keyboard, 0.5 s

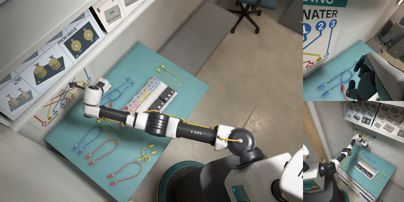R -224 1052 525, -17 98 7, 33 -1 94, 13, tips 17 27 106, 17 67 107, 6 43 75, -10 40 66, -21 39 60. Base. Camera 1272, 5 91 41, 100 -5 0

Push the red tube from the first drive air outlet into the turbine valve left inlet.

> a3 f3 w4 x1 little -1 0 -1 B -6 -56 8.0
